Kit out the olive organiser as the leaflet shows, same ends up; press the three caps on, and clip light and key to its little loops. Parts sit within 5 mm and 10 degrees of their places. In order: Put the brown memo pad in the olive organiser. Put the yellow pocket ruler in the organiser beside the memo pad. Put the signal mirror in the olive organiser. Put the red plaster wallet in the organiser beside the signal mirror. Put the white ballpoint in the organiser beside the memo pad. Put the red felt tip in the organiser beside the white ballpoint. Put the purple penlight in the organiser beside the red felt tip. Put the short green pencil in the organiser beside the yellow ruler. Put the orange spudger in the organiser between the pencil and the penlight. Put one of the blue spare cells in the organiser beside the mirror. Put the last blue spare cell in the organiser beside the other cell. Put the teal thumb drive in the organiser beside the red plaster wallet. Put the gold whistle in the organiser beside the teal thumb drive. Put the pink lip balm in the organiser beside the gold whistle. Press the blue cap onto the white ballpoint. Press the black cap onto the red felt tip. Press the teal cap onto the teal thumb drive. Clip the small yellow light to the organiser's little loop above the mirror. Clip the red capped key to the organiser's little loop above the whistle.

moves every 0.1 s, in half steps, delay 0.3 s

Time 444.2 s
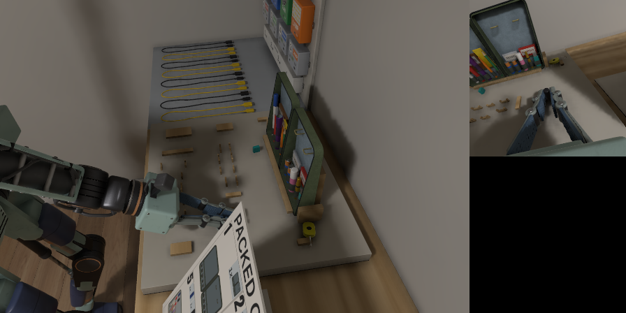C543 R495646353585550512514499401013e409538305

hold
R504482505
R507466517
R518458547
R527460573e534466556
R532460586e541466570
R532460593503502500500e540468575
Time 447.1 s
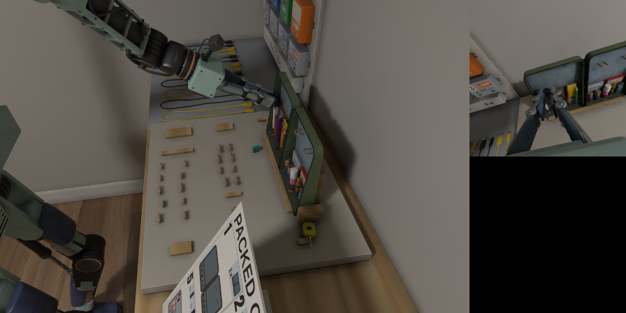C543 R517616417586551509510500401013e426519355

R503506500
R500508500
R500510500
R500510500
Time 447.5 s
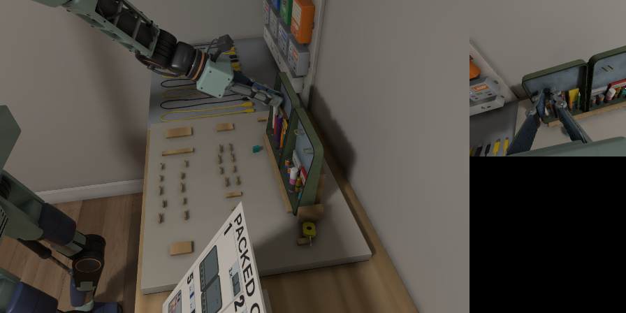C543 R521616417586550509510499401013e428521356

R500510500
R500508500
hold
hold
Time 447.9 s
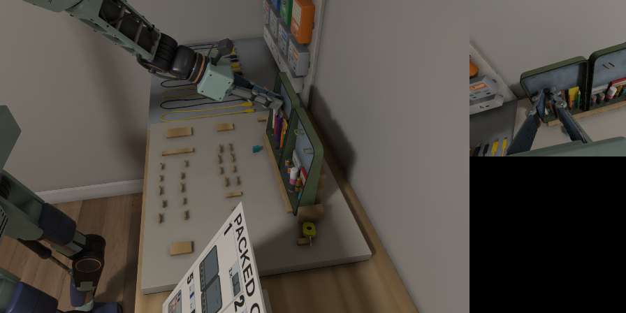C543 R521618417586550509510499401013e429523356

hold
R500510500
R500522500
R500524500
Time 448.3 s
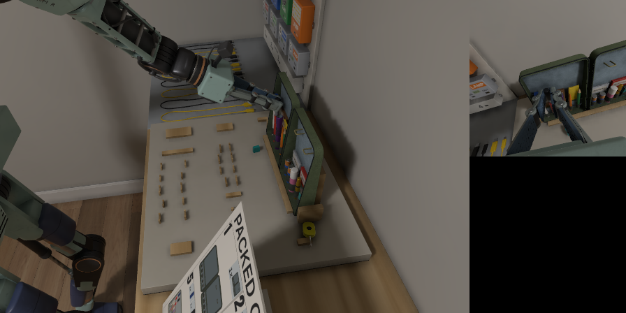C543 R521619417586550509510499401013e430524356

R500520500
R500518500
R498524499
R498524499
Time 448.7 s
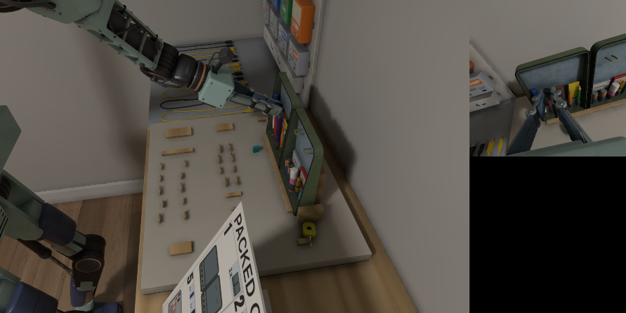C543 R521623417587549509510499401013e432527356

R498522499
R500512500
R498500499
R500494500
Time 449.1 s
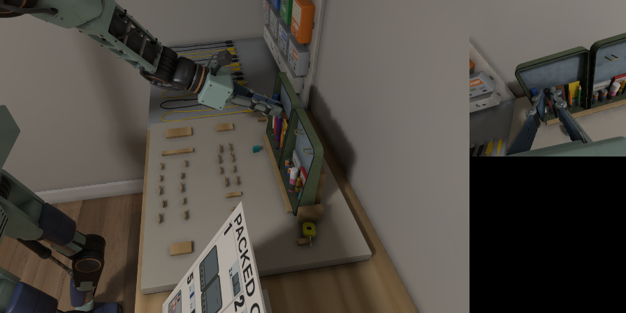C543 R521623417587548509510499401013e433528356

R500488500
R500488500
R498494499
hold
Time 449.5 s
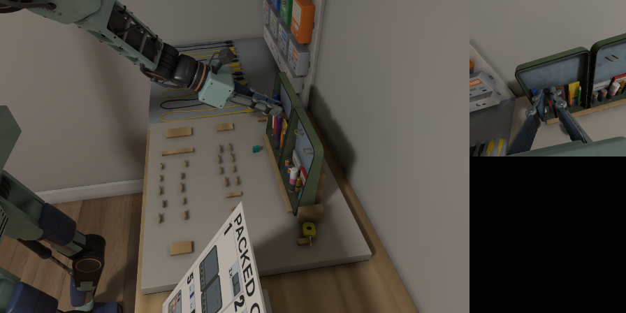C543 R521623417586550509511499401013e432526356

hold
R500500500499502502500
hold
R500502500
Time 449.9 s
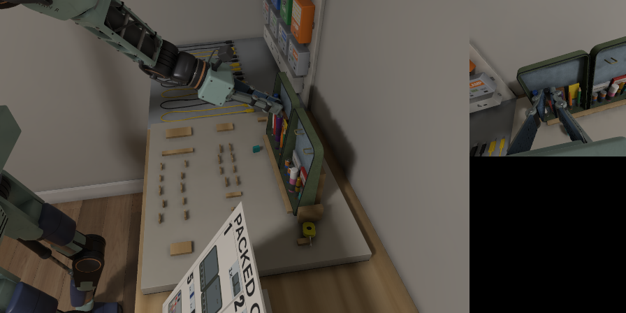C543 R521621417586550509511499401013e431525356

R498508499500500497500
R498512499500500497510
R500508500500500500505
R500502500500500500500
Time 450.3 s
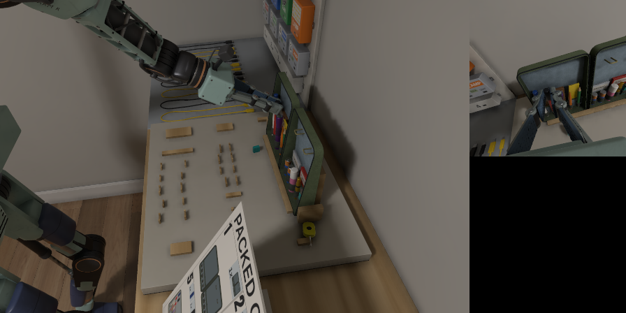C543 R521621417586550508510499400013e431525357

hold
hold
hold
R484490499
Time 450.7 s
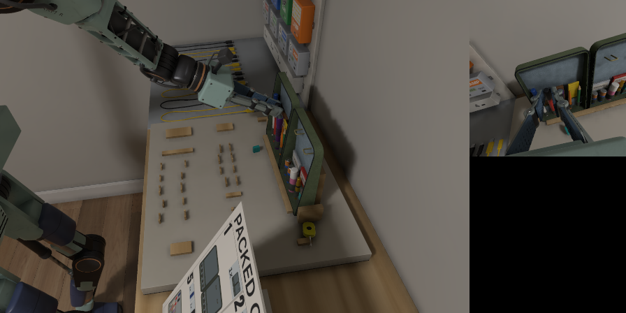C543 R521623417587549508510499400018e432527356

R468480497
R462478495500504500500
R466482496497512500500
R480490498494528501500
R488496499493542500500
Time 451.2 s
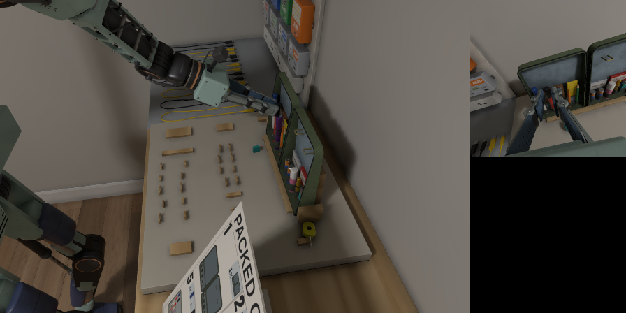C543 R517620416587549508509499400018e429522356

R491506499490552500500
R491510496490554500503
R491512496490554498500
R491514496490552498500
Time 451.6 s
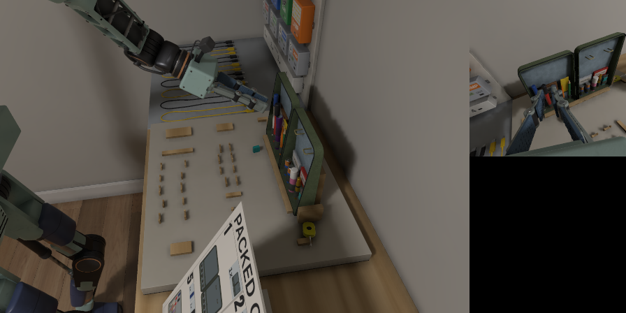C543 R513618416586549490491496400018e430522365

R488516499491552496500
R490518498492552494504
R490524498493552493500
R492528497496552492500
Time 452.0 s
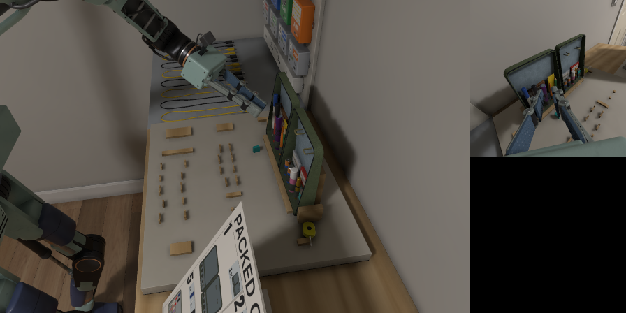C543 R511620415575547454453489412021e435533383

R494532498500548490500
R498536496501542488500
R503538495505536486500e487578557
R508540499508532489500e483580549
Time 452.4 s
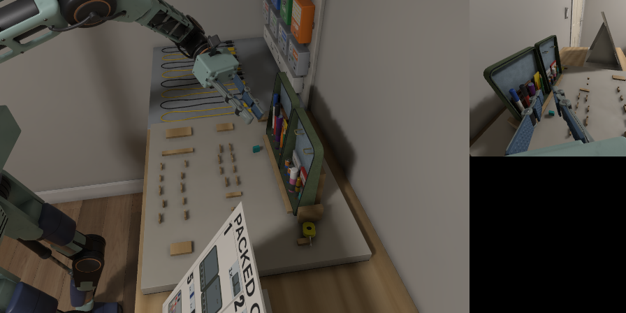C543 R509625414553541426422489438025e438551400

R509534501509522491500
R507528497506512495500
R506514499502504497500
R503506500
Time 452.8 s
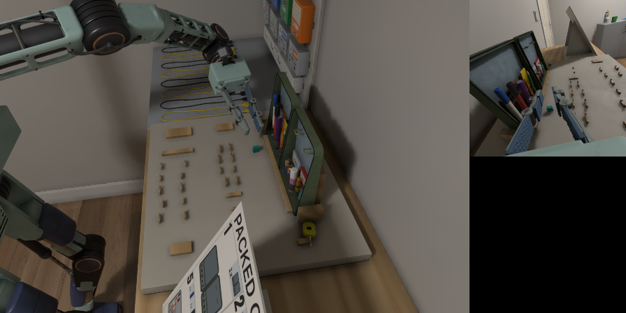C543 R509635414530541414406498466025e435574414

hold
hold
hold
hold
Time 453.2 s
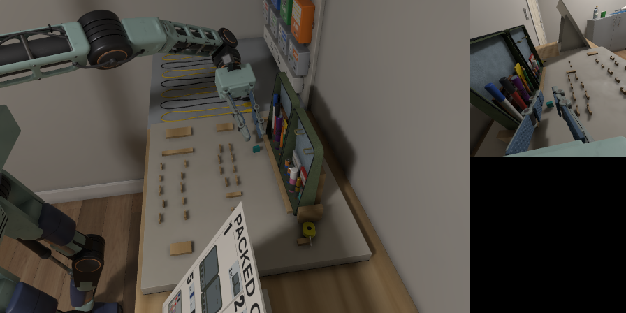C543 R510638414528541413405500470025e434578415

hold
R503510502500494500500
R504520501500488503500
R503522500500490503500
R503520500500494500500
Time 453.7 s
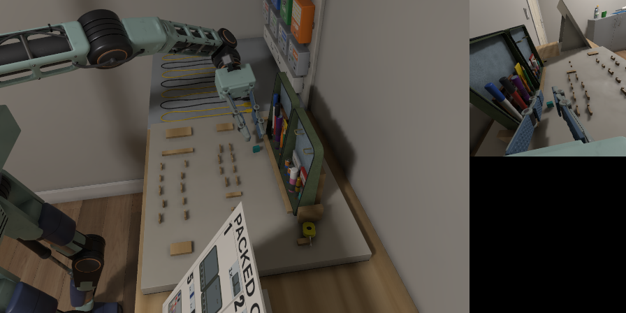C543 R510638413528541413405500469025e434577415

R502524501
R500522500
R500512500
hold
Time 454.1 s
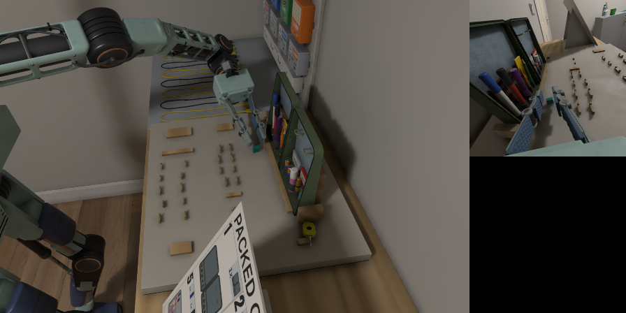C543 R511643414534542416407499463025e435577413

hold
R500500500500500500486
hold
hold
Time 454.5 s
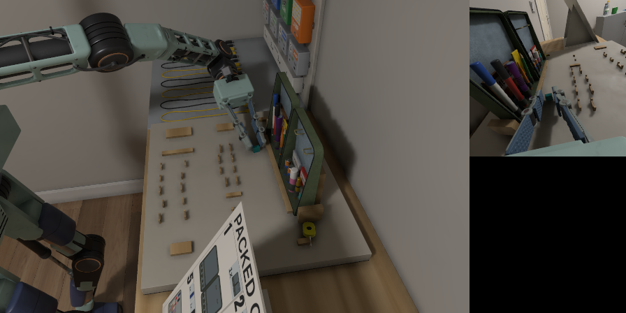C543 R511645414534542416407499463025e435578414

hold
hold
hold
R498486499500498503500
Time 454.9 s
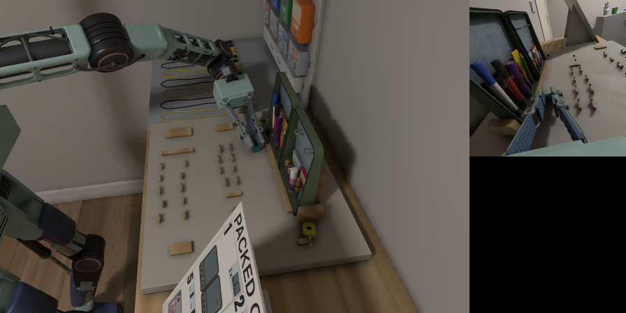C543 R511645414534542416407499463017e435578414

R500474497501494506500
R501476496505484511500
R501484491507474517500
R501486484509466521500
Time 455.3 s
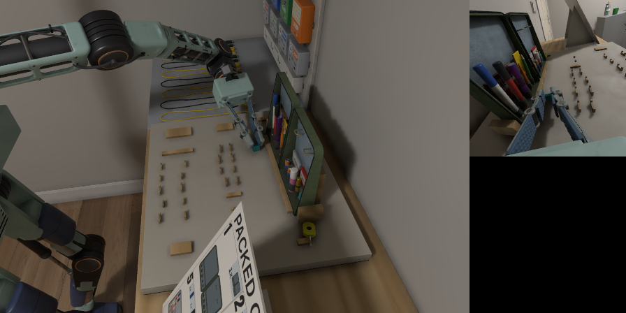C543 R511642413535542416408498460016e436574412

R502484477511462522500
R503484471511456522500
R505482465509452521500
R504480459506450516500
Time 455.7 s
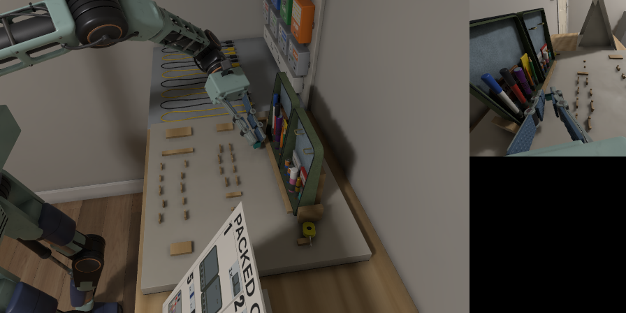C543 R511640411546551427419490442016e439559402

R507480456505450511500
R509482452504450505500
R510482451503452500500
R511482449502454494500e464452412
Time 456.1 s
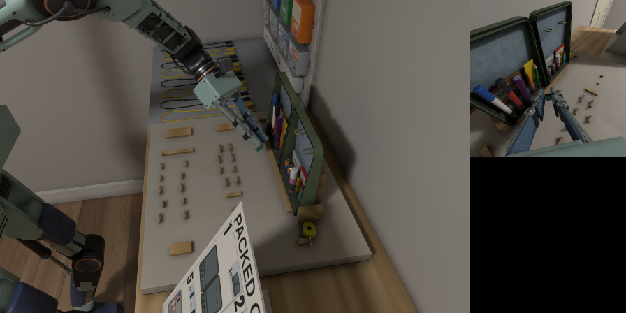C543 R512635402563562454452485414016e437534375

R512484448501456488500
R512484445500456483500
R512486445498458479500
R513488446496462475500
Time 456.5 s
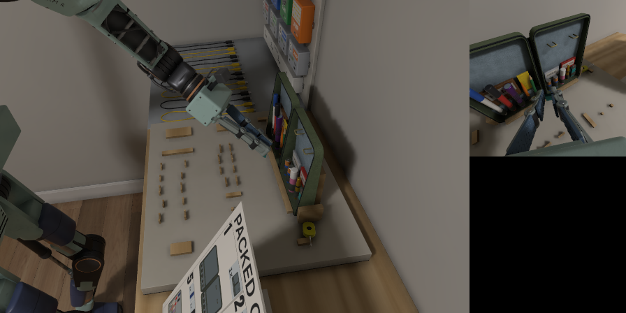C543 R514631392576561477481487403016e431525361

R515490447492464470500
R518492439486472461500
R518496437482480456500
R517500444482486453500
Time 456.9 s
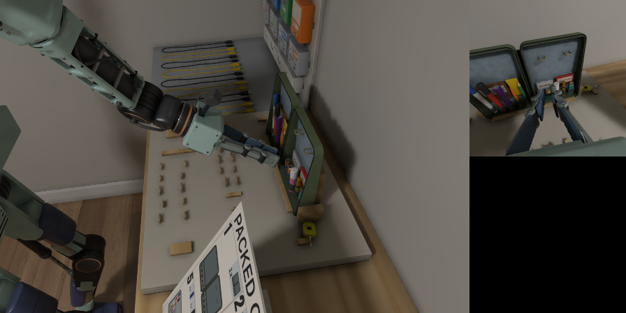C543 R517628378590544502511483402016e425525337

R517504455484488457500
R513508470487492466500
R510508482492496477500
R506504492496498488500
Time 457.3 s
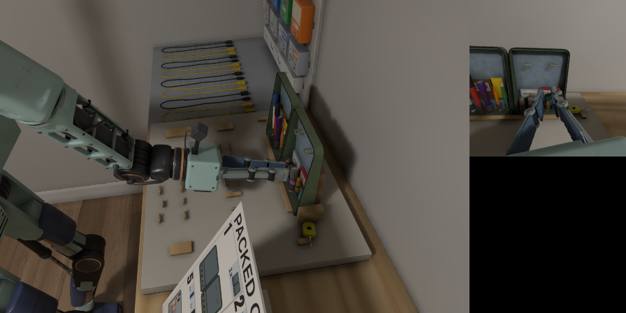C543 R521628366598515510515467407016e428541324

R505502496
hold
hold
hold
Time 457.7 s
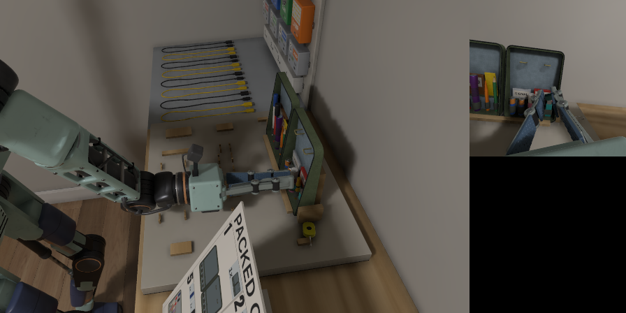C543 R522630363599504512513462408016e429549322

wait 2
R509506501
R517510504500500497500
R517510504
R509508501
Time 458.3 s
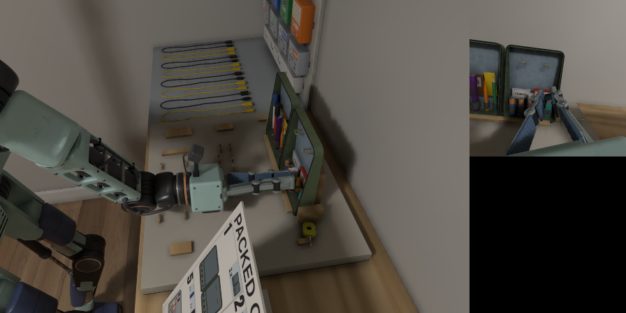C543 R523630363599505512513462408016e430549322

R506504499
R507504500
R507504500
R506504499
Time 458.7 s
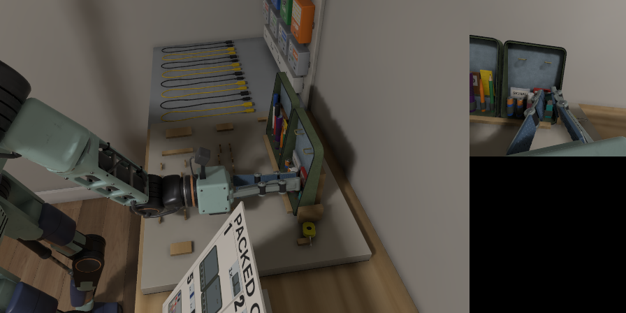C543 R525632364599503512513462408016e431552323

R504504501
R504504501
R507504497499500504500
R506504495501502508500
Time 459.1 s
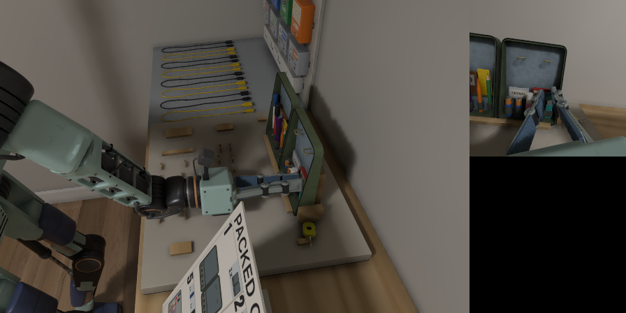C543 R527632364599503512513462408016e432553323

R506502492510502507500
R505502493517502504500
R505504493522502503500
R503504495522500503500
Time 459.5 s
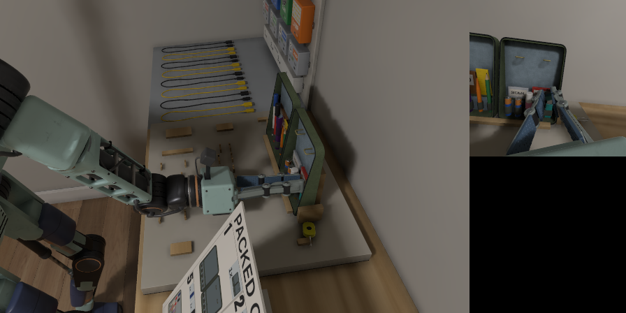C543 R527633363599507512514464408016e431551323

R505504496523500506500
R505504496522502510500
R507502497517502514500
R507502497512502521500
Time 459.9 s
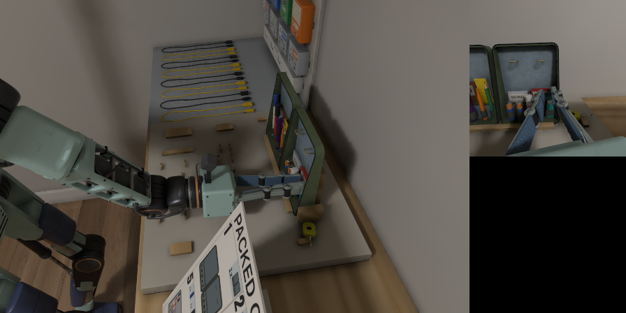C543 R527633363599507513515481403016e429553319

R508502499506502523500
R507502500501502523500
R504504501497502518500
R502504501498502510500
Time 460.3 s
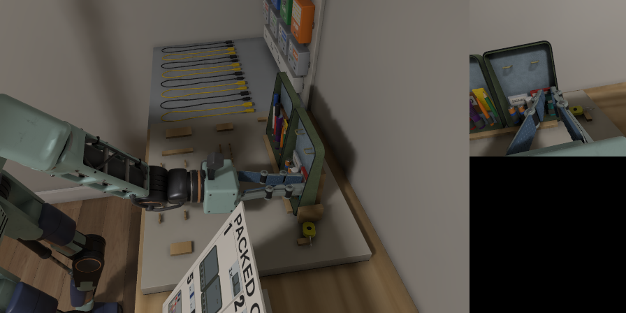C543 R528632363597518513515492401016e427548318

hold
R500502500500500503500
hold
hold
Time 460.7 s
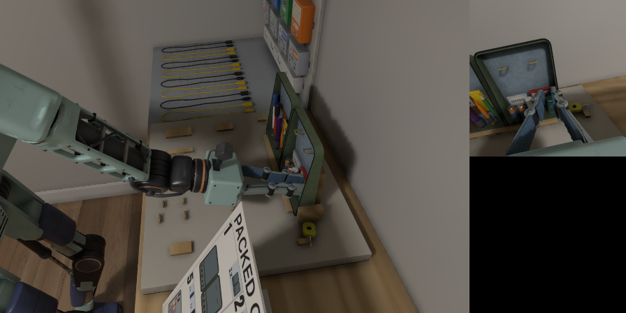C543 R528632363595529512514492401016e425540321

hold
R498500499500500493500
R496500499502500487500
R496500499501498484500
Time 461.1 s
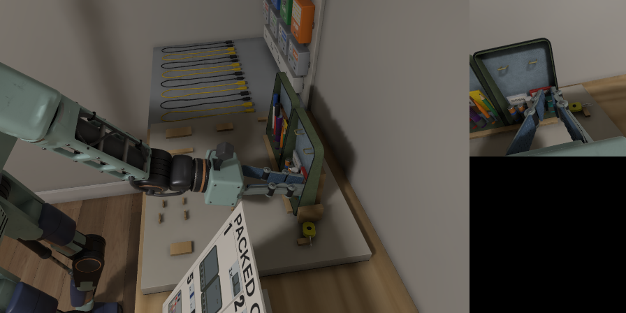C543 R528633363595529512515493401016e425540321

R496500499501498484510
R497500500502500490504
R499500502
hold
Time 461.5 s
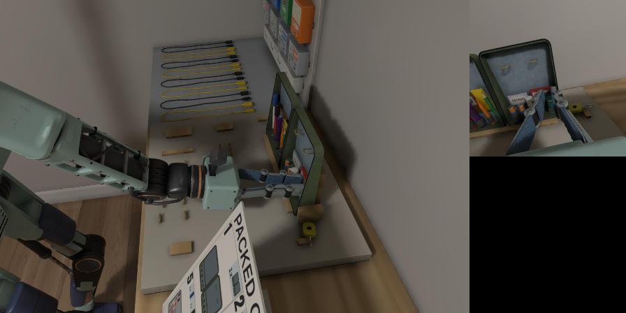C543 R528633363597520513515492401017e426545319

R500500500
hold
hold
hold
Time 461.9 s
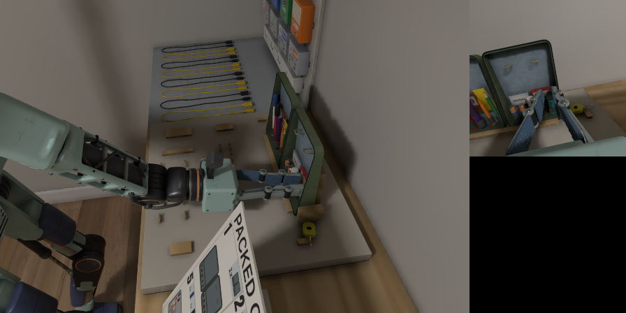C543 R527633363598517513514493401021e426548318

hold
hold
R496496499
R490492498
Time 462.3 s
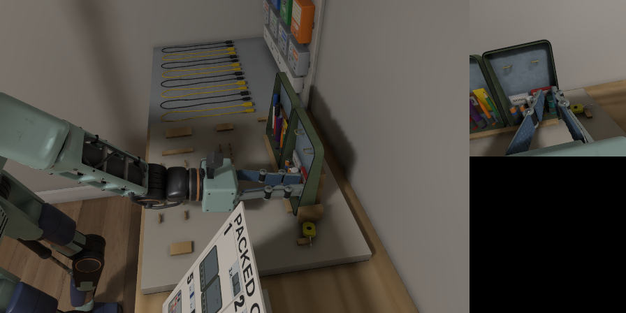C543 R527633363598517513514493401021e426548318

R493486495505500506500
R501484496511500512479
R505486496509500509500
R508492499504500505500
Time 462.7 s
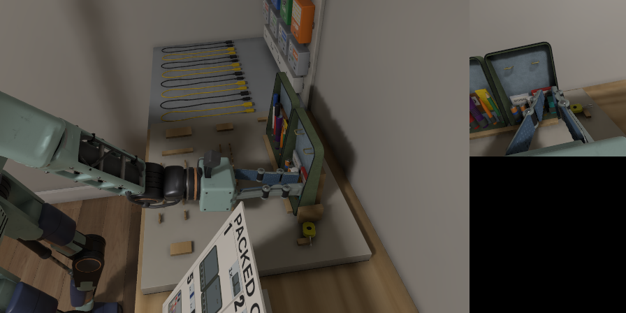C543 R526632363598518513514493401021e426547317

R513496499
R515500503502500501500e506498509
R510510502
R506516502
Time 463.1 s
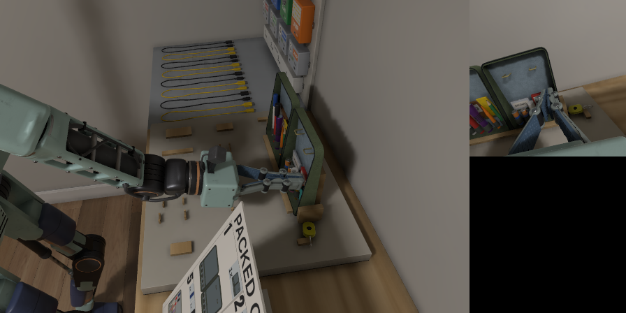C543 R527629362596523514514499401000e423542317

R502520501
R500522500
R500524500
R498530499
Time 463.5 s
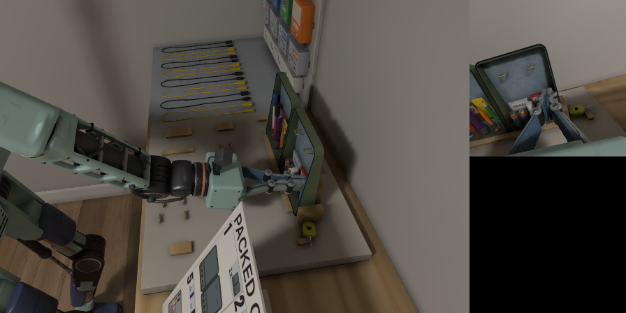C543 R529631362596523514514500401000e424543318

R500538500
R500548500
R500548500
R500544500
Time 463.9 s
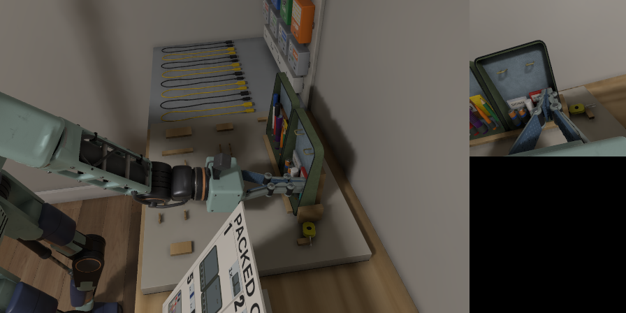C543 R529633362597520514514499401000e426547317

R500524500
R498504499501500513510
R496490499500500510507
R491482499
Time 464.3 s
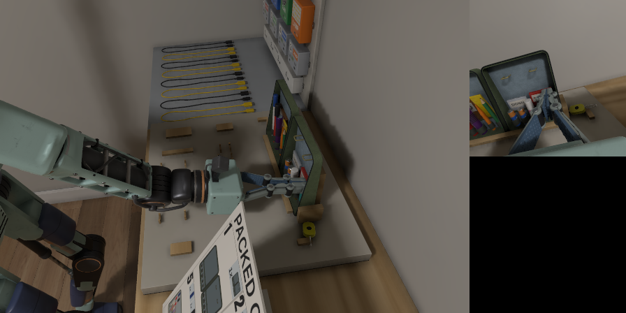C543 R529633362597518514514499401000e426550317

R482478497499500502500e489468505
R473486496500500500519
R476492496
R482496495
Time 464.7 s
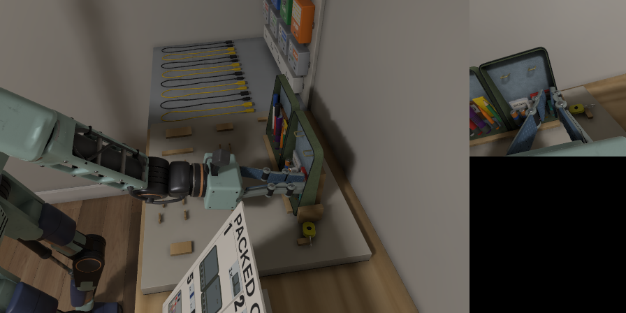C543 R527630362596523514514500401013e423542317

R491498499
hold
hold
R500500500
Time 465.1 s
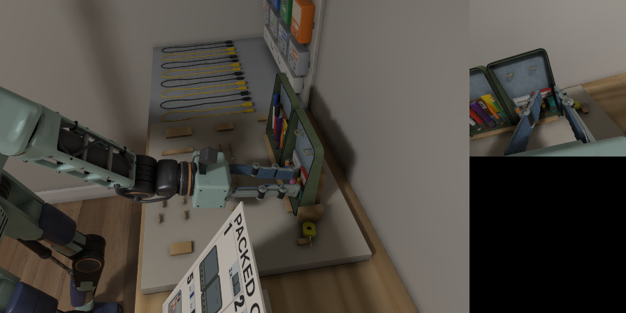C543 R523629361596523514514500401032e422540316

hold
R496500499 B502500500
R490500498 B505500500
R484502499 B508499500
R480502498 B510499500
R476500496 B512499500
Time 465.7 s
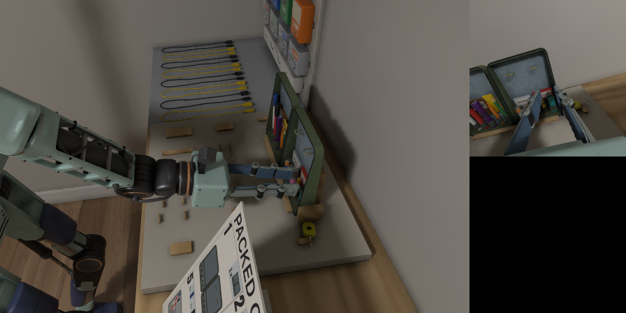C543 R523629361596523514514500401032e422540316

R472500498 B513500500
R474500499 B514500500
R474502499 B514499500
R475502497 B513499500
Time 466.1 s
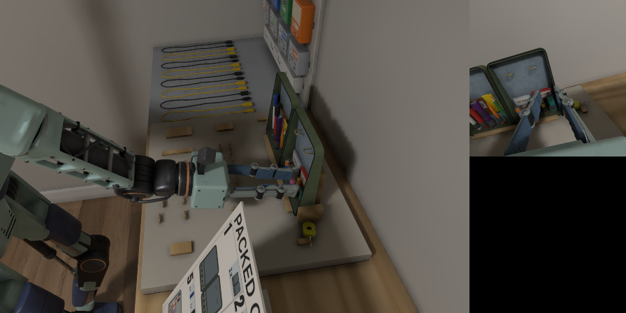C543 R523629361596523514514500401032e425539315

R478500497 B510499500
R484498499 B508500500
R491500499 B505500500
R497500500
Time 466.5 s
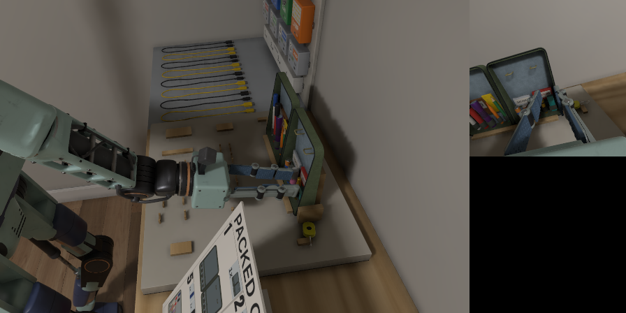C543 R523629361596523514514500401032e428538314

hold
hold
hold
hold
